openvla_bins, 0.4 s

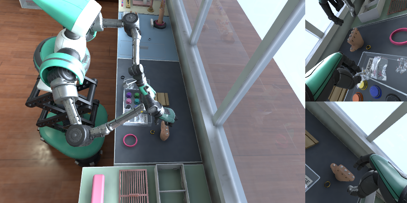R 55 104 1086, -15 61 78, 96 -11 27, 54, tips 15 12 124, 24 81 125, 7 81 125, -10 40 67, -21 39 60. L -43 20 1245, -14 61 78, -77 -56 30, 0, tips 15 -37 124, 24 -52 126, 6 -51 125, -10 -40 65, -22 -39 59. Base. Camera 1827, 14 -61 -78

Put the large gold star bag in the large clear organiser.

128 128 128 128 128 128 142 128 128 128 128 128 128 128 128 128 128 128 128 128 128 128 114 168 123 134 108 103 1 128 128 128 128 128 128 128 128 128 128 128 128 128 128 128 128 128 128
